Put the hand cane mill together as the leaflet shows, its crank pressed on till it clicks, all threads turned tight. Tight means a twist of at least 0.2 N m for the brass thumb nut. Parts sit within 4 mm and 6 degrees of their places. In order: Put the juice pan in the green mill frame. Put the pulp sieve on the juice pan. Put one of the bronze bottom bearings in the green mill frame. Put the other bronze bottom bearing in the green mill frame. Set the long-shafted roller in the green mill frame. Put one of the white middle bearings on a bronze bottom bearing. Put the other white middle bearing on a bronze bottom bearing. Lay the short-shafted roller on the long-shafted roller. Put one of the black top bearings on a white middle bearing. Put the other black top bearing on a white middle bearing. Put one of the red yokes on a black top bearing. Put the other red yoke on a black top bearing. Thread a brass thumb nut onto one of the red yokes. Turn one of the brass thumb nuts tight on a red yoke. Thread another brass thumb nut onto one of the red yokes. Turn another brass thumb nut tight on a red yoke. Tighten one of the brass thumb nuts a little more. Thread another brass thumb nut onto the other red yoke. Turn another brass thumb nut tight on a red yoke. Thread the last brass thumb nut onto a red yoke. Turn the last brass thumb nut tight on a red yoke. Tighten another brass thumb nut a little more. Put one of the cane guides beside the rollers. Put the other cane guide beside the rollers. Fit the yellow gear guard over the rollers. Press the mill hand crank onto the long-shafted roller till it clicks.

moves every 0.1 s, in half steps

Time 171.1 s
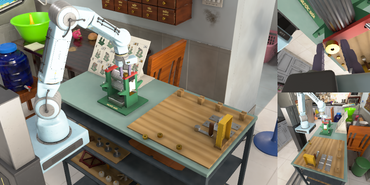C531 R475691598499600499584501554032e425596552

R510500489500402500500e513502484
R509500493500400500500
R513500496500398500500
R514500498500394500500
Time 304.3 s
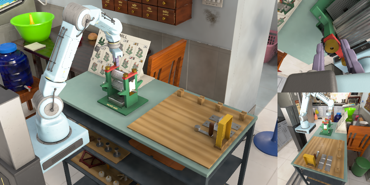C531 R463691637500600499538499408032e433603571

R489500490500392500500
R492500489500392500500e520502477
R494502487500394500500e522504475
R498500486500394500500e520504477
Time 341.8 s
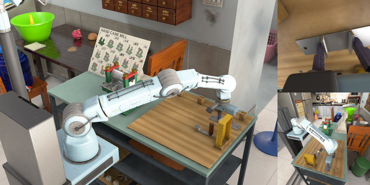C531 R596738566499600498576500436051e528663531

R500500500500500500490
R500500500500500500490
R498498502500498500490
R491484507500492500500
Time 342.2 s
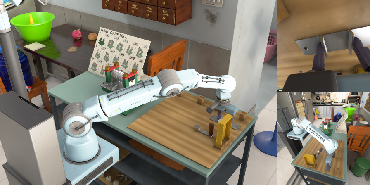C531 R596738566499600499577500437051e528663531

R478468513500482500500
R453458527500462500500
R431460539500444500500
R422462546500434500500e471434489
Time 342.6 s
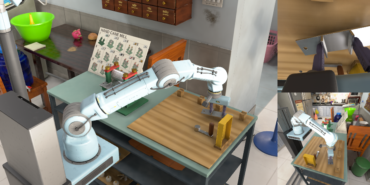C531 R584730573499600498594500465051e523652530

R419462548500430500500
R417460547500430500500
R415458551502432500500
R417460549502432502500
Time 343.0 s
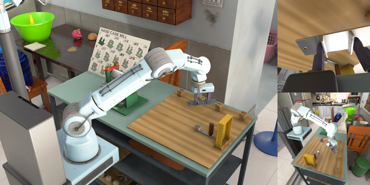C531 R566721583500600499599501517051e517639529

R419462548500432502500
R417462547500432500500
R417462547500432500500e475468502
R420462546500432500500
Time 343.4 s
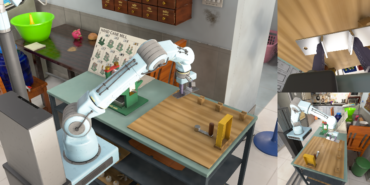C531 R551714592500600499581501559051e511631530

R419462548500430500500
R415460549500432500500
R417460549500432502500
R419462548502432502500
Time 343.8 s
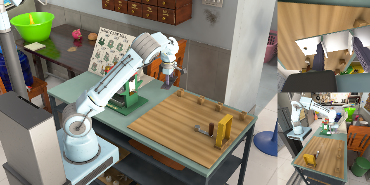C531 R531705604500600498534502594051e505625533

R417462547502430500500
R419462548500432500500e481488519
R419462550500432500500e482492523
R419462548500432500500e479492527
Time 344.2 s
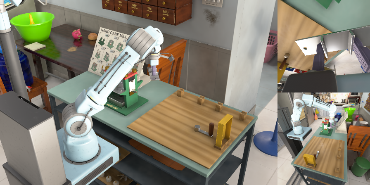C531 R513697615500600499482501598051e500622538

R415460547500430500500e479492531
R419462548500432500500
R421464548500434500500
R428476541500442500500
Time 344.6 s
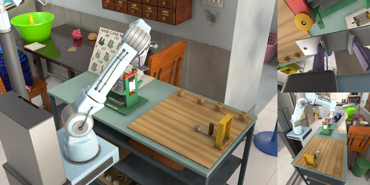C531 R495689625501600499437501577051e495620545

R446494532500454502500
R471530518500474502500
R491558507500492500500
R500564500
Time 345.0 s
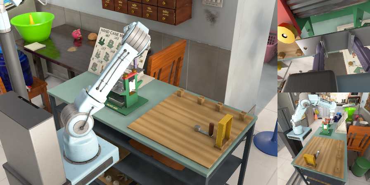C531 R490695628501600499424501565051e495623550

R500554500e523526508
R498532500e516518503
R500510498e504504499
hold
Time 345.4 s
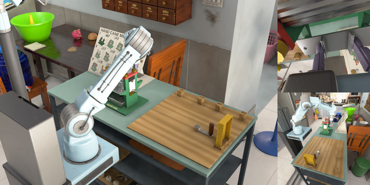C531 R490702628501600499424501565051e498626552

hold
hold
hold
R495506495
R489512490
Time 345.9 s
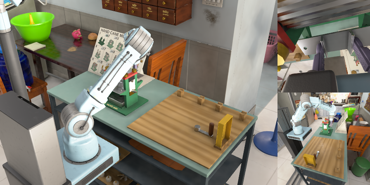C531 R489704627501600499424501565051e498626551

R491512490
R497512495
R500514498
R500516500
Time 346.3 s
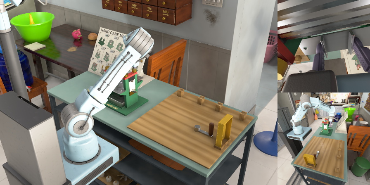C531 R488706626501600499424501566051e498627551

R500516500
R500518500
R500512500
hold
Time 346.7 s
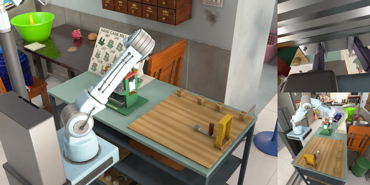C531 R488709626500600499424501565051e499628552

hold
R500500500500500500510
R500500500500500500506
hold
hold
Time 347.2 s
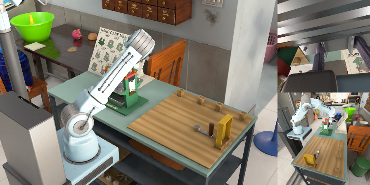C531 R488709626500600499424501565057e499628552

R500496500
R502476500
R507456495500504500500
R525452474500522500500
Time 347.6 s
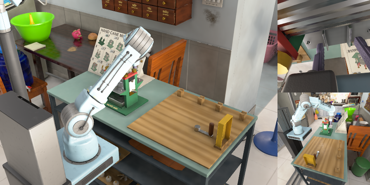C531 R490703625500600499427501568057e498626550

R546458453500542500500
R563474435500556502500e504474436
R571486426500564500500e507478432
R573492425500566500500
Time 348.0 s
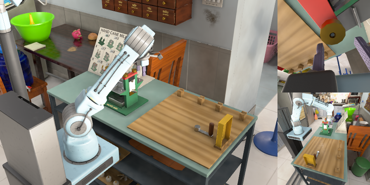C531 R502698613500600499457501590057e498619537

R573494425500566500500
R577496423500568500500
R573498425498568500500
R573498425498568500500
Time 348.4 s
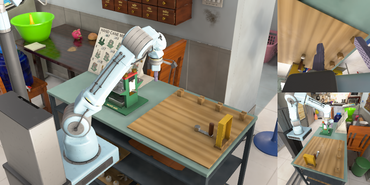C531 R517697596500600499506501600057e497615525

R575498423500568500500e500492453
R575498423500566500500e503496456
R575500425500566500500
R573500425500566500500
